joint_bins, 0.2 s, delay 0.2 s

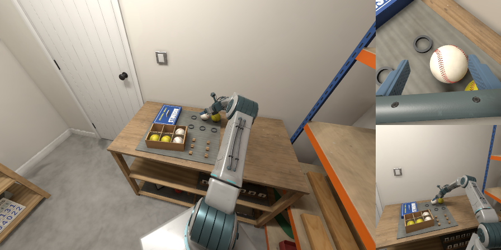R joints 52 62 19 66 -140 -32 -86, 702 -413 110, 70 12 -70, 16 -99 0, 84. Torso joints 520. Base. Head -28 42. Camera -3 111 758, 66 -34 -67, -46 -89 0

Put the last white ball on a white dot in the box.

128 129 127 125 128 126 129 194 128 128 128 128 128 128
